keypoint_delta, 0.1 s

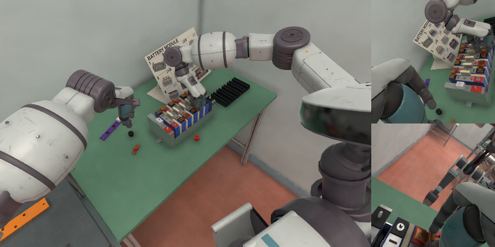R 37 712 742, 0 100 0, 63 -1 -77, 4, tips 21 42 153, 24 76 155, 9 55 79. L -205 542 504, 0 100 1, -1 1 -100, 10, tips 22 -37 153, 23 -80 155, 8 -55 93. Base. Camera 850, -1 75 66, 100 2 0

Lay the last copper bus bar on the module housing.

R500504499503499497498499504t502515496i502485495m500500500 L500500500t500500500i500500500m500500500 B500500500
